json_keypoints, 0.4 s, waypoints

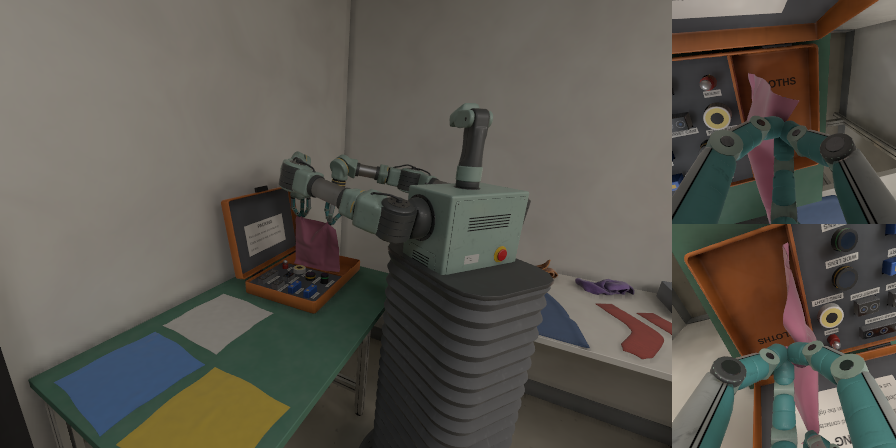R 563 175 260, 8 12 -99, 9 99 12, 0, tips 0 -5 148, 9 7 147, -6 4 148. L 677 272 272, 24 -12 -96, 88 -40 27, 0, tips 0 4 147, 8 -3 148, -7 -4 149. Base. Camera -601 677 622, 87 -39 -28, -40 -92 4
{"right": {"points": [553.2, 160.9, 378.4, 562.2, 165.1, 258.4, 563.9, 184.9, 260.9], "thumb": [0.0, -5.1, 147.8], "index": [8.7, 6.5, 147.2], "middle": [-6.0, 3.5, 147.8]}, "left": {"points": [648.1, 285.5, 387.8, 685.7, 267.6, 274.8, 668.2, 275.6, 269.5], "thumb": [0.0, 3.6, 147.5], "index": [8.3, -2.9, 148.0], "middle": [-7.0, -4.1, 148.7]}, "base": [0.0, 0.0, 0.000]}

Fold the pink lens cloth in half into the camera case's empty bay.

{"right": {"points": [553.1, 160.8, 376.1, 561.8, 163.5, 255.9, 563.8, 186.2, 258.8], "thumb": [0.0, 8.9, 140.2], "index": [-7.2, -3.8, 137.5], "middle": [9.9, -5.5, 136.9]}, "left": {"points": [648.4, 285.2, 386.1, 688.9, 266.1, 274.0, 665.7, 276.6, 266.9], "thumb": [0.0, -9.5, 140.2], "index": [-9.6, 5.2, 137.1], "middle": [11.5, 6.7, 137.0]}, "base": [0.0, 0.0, 0.001]}
